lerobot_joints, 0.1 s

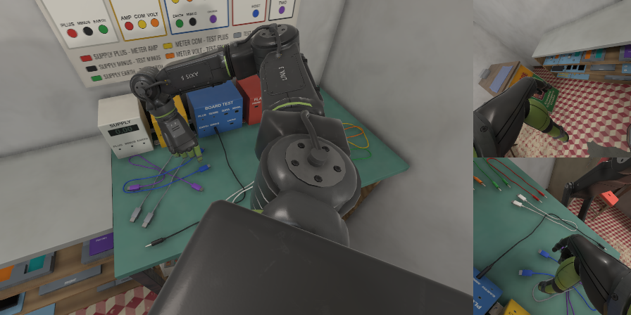R joints 95 72 -110 97 -79 94 62, 354 -437 84, 14 -33 -93, -80 52 -30, 51, tips 15 2 124, 15 92 126, 6 44 74, -10 40 66, -21 39 59. L joints 111 96 -87 141 82 -81 46, 332 326 259, 0 0 -100, -100 0 0, 96, tips 15 12 123, 21 -106 124, 4 -106 125, -13 -107 122, -28 -104 102. Torso joints 458. Base. Head -67 50. Camera 51 -72 573, 26 -60 -76, -92 -39 0
{"right_j1.pos": 95.4, "right_j2.pos": 72.4, "right_j3.pos": -109.8, "right_j4.pos": 97.5, "right_j5.pos": -78.7, "right_j6.pos": 94.0, "right_j7.pos": 62.1, "right_grip.pos": 53, "right_thumb_x.pos": 14.9, "right_thumb_y.pos": 1.9, "right_thumb_z.pos": 124.4, "right_index_x.pos": 15.4, "right_index_y.pos": 91.7, "right_index_z.pos": 125.5, "right_middle_x.pos": 6.5, "right_middle_y.pos": 43.9, "right_middle_z.pos": 73.8, "right_ring_x.pos": -10.0, "right_ring_y.pos": 39.7, "right_ring_z.pos": 65.6, "right_little_x.pos": -21.3, "right_little_y.pos": 39.3, "right_little_z.pos": 59.3, "left_j1.pos": 111.5, "left_j2.pos": 95.9, "left_j3.pos": -86.5, "left_j4.pos": 141.4, "left_j5.pos": 81.8, "left_j6.pos": -81.3, "left_j7.pos": 46.2, "left_grip.pos": 100, "left_thumb_x.pos": 15.0, "left_thumb_y.pos": 12.0, "left_thumb_z.pos": 123.1, "left_index_x.pos": 21.1, "left_index_y.pos": -105.7, "left_index_z.pos": 124.2, "left_middle_x.pos": 4.0, "left_middle_y.pos": -106.2, "left_middle_z.pos": 125.3, "left_ring_x.pos": -12.5, "left_ring_y.pos": -106.9, "left_ring_z.pos": 121.5, "left_little_x.pos": -28.1, "left_little_y.pos": -104.4, "left_little_z.pos": 102.2, "t1.pos": 458.2, "forward.pos": 0.0, "left.pos": 0.0, "turn_left.pos": 0.0, "pan.pos": -66.8, "tilt.pos": 49.5}

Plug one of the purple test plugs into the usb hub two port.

{"right_j1.pos": 95.2, "right_j2.pos": 73.5, "right_j3.pos": -108.3, "right_j4.pos": 99.3, "right_j5.pos": -76.2, "right_j6.pos": 91.2, "right_j7.pos": 75.2, "right_grip.pos": 53, "right_thumb_x.pos": 14.9, "right_thumb_y.pos": 1.2, "right_thumb_z.pos": 124.3, "right_index_x.pos": 15.3, "right_index_y.pos": 92.3, "right_index_z.pos": 125.0, "right_middle_x.pos": 6.5, "right_middle_y.pos": 43.9, "right_middle_z.pos": 73.9, "right_ring_x.pos": -10.0, "right_ring_y.pos": 39.7, "right_ring_z.pos": 65.7, "right_little_x.pos": -21.0, "right_little_y.pos": 39.4, "right_little_z.pos": 59.3, "left_j1.pos": 111.5, "left_j2.pos": 95.9, "left_j3.pos": -86.5, "left_j4.pos": 141.4, "left_j5.pos": 81.8, "left_j6.pos": -81.3, "left_j7.pos": 46.2, "left_grip.pos": 100, "left_thumb_x.pos": 15.0, "left_thumb_y.pos": 12.0, "left_thumb_z.pos": 123.1, "left_index_x.pos": 21.1, "left_index_y.pos": -105.7, "left_index_z.pos": 124.2, "left_middle_x.pos": 4.0, "left_middle_y.pos": -106.2, "left_middle_z.pos": 125.3, "left_ring_x.pos": -12.5, "left_ring_y.pos": -106.9, "left_ring_z.pos": 121.5, "left_little_x.pos": -28.1, "left_little_y.pos": -104.4, "left_little_z.pos": 102.2, "t1.pos": 458.2, "forward.pos": -0.1, "left.pos": -0.2, "turn_left.pos": 0.0, "pan.pos": -66.8, "tilt.pos": 49.5}
